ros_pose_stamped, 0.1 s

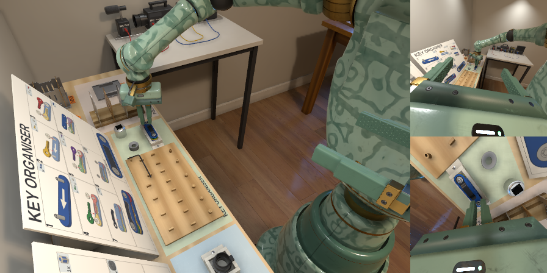R 452 -505 46, 1 -1 -100, 92 -39 1, 10. L 341 17 354, 21 -97 -7, -97 -21 -12, 110. Base. Camera 613 134 577, -37 -63 -69, -87 50 1
right_pose: {position: {x: 0.4524, y: -0.5051, z: 0.0457}, orientation: {x: 0.834, y: 0.551, z: 0.000, w: 0.005}}
right_gripper: {position: 0.0103}
left_pose: {position: {x: 0.3413, y: 0.0175, z: 0.3544}, orientation: {x: 0.540, y: -0.493, z: 0.558, w: 0.393}}
left_gripper: {position: 0.1100}
base: {forward: 0.0000, left: 0.0000, turn_left: 0.000}

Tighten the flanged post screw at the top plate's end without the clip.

right_pose: {position: {x: 0.4517, y: -0.5048, z: 0.0460}, orientation: {x: 0.679, y: 0.734, z: -0.001, w: 0.001}}
left_pose: {position: {x: 0.3411, y: 0.0175, z: 0.3544}, orientation: {x: 0.540, y: -0.493, z: 0.558, w: 0.393}}
